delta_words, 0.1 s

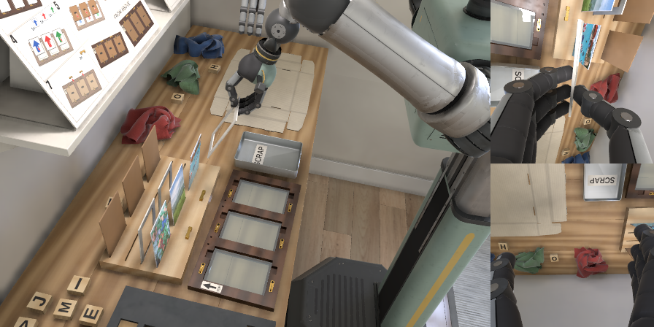R 68 555 1196, 0 100 0, -15 0 -99, 126, tips 0 -75 145, 23 74 147, 0 74 147, -23 74 147. L 34 663 932, -35 94 2, -93 -35 5, 0, tips 0 8 144, 23 -7 147, 0 -7 147, -23 -7 146. Base. Camera 963, 5 68 73, 100 -8 0

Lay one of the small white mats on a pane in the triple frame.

R left 1 tipaway 0 L right 39 down 39 near 3 tipnear 1 ccw 3 open 1t500486493i500508497m500509496r500507497 B500500500
